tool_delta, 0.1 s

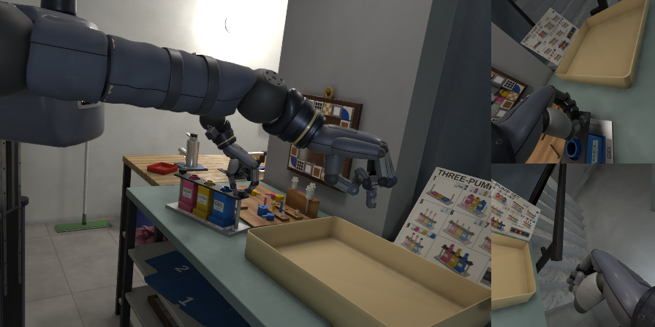R 203 159 553, 43 90 -1, 90 -43 -5, 0, tips 21 44 80, 18 47 124, 6 44 75, -10 40 66, -22 39 60. L 28 330 1091, 1 100 0, -100 1 10, 10, tips 30 -35 122, 23 -63 124, 5 -56 123, -10 -43 56, -22 -42 51. Base. Camera 456, 3 22 97, 99 -12 0

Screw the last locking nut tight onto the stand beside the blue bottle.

R499501502500500500500t500500500i500501501m500500500r500500500l500499500 L503500506499500501490t501500500i500501500m501500500r500501500l501501501 B500500500
